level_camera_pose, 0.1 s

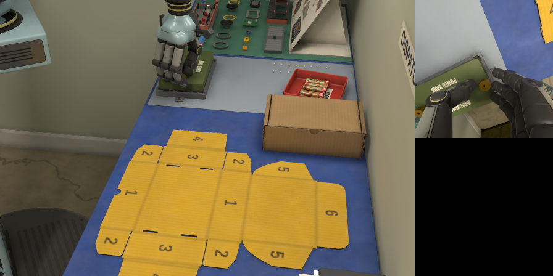R -71 722 1367, 0 100 0, -61 0 -80, 31, tips 0 -28 176, 30 26 178, 0 26 178, -30 26 178. Base. Camera 1610, 0 57 82, 100 0 0
R482680592500600500439500420031t500500500i500500500m500500500r500500500 B500500500

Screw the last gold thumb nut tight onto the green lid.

R482680592500600500439500421030t500501500i500499500
